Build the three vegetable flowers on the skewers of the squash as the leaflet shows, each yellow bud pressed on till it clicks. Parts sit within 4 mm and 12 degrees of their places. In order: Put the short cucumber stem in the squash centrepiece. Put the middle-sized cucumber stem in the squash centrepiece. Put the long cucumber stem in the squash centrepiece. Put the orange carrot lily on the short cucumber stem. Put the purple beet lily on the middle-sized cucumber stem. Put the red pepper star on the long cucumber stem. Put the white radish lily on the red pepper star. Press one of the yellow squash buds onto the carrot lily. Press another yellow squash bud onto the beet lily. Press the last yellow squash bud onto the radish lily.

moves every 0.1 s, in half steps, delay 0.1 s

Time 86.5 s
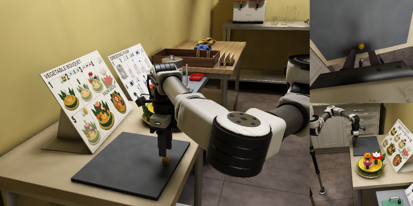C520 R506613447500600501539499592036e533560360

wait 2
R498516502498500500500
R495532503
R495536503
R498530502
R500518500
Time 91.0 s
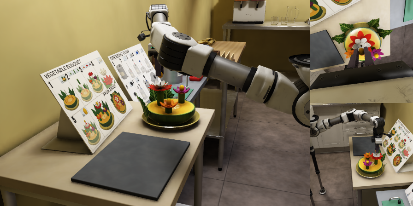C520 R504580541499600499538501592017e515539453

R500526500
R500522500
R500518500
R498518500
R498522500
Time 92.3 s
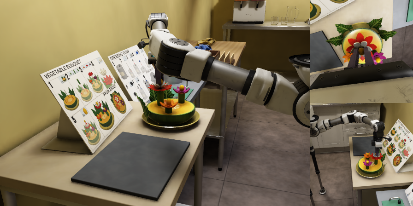C520 R504587541500600499538501592017e514542452

hold
R498500500
R498502500
hold
hold
R498502500500500500513
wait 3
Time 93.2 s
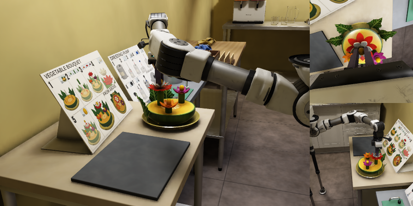C520 R504587541500600499538501592025e513543452

hold
hold
R500488500
R500468500
R502456500
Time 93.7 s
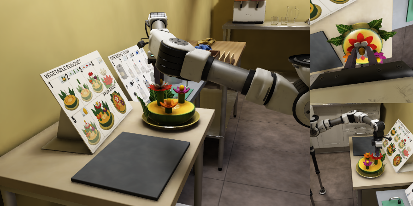C520 R503585541500600499538501592030e513542452

R502456500
R500468500
hold
R500498500
hold
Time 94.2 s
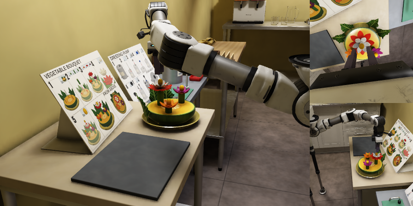C520 R504577541500600499538501592030e515538453

hold
R506474493500500500540
R514448483500500500540
R531444462500500500540
R548456441500500500540
R555468428498500500540
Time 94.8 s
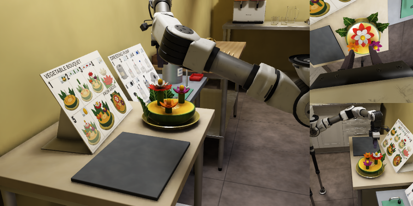C520 R508568535500600500538500592050e516534450

R558476427498500500540
R549482439498500500540
R535488455
R520494476
hold
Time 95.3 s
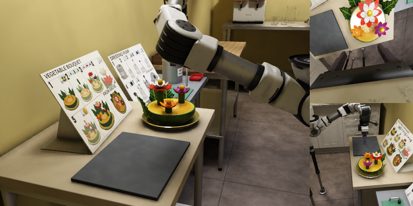C520 R520562519499600499538501592101e514529434

hold
hold
hold
hold
hold
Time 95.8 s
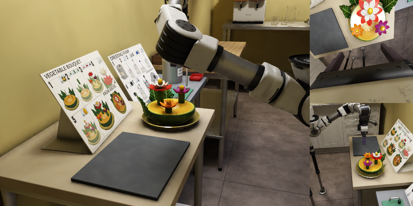C520 R521562519500600499538501592110e514529433

hold
hold
hold
hold
hold
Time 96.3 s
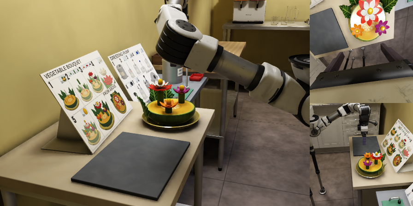C520 R521562519500600499538501592110e514529433

done
